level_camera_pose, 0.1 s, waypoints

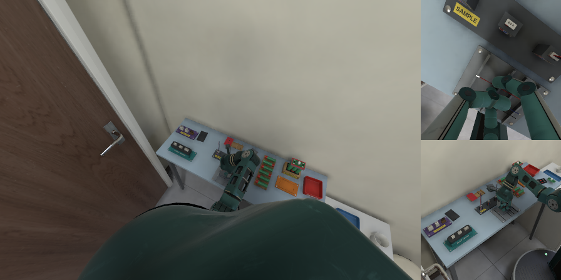R 85 798 348, -9 99 5, 89 10 -44, 14, tips 0 22 124, 10 6 152, -11 6 152. Base. Head -35 55. Camera 824, 0 82 57, 100 0 0
R521700337491599505589510456014t500500500i500500500m500500500 B500500500 E500500

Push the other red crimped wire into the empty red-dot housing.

R521702337491599505589510456014i499500501m499500500 E503500
